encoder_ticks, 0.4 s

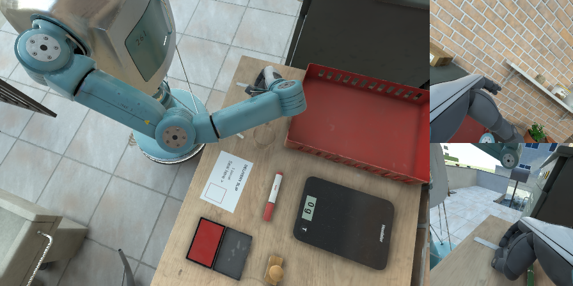R joints 67 7 -51 60 89 -92 -40, 475 0 -4, -47 0 -88, -1 100 0, 1, tips 18 34 106, 19 56 108, 6 43 70. L joints 79 21 -33 136 32 -89 125, 474 14 412, 35 -93 -15, -94 -35 -5, 96, tips 15 12 123, 21 -106 124, 4 -106 125. Torso joints 245. Camera 557 -419 679, -19 28 -94, 93 35 -9
2812,2131,1472,2731,3062,999,1598,1,18,34,106,19,56,108,6,43,70,2944,2292,1669,3600,2418,1039,3471,96,15,12,123,21,-106,124,4,-106,125,245

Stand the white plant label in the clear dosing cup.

2818,2143,1476,2757,3059,995,1608,0,18,38,103,20,51,105,6,43,65,2945,2291,1668,3600,2417,1038,3471,96,15,12,123,21,-106,124,4,-106,125,245
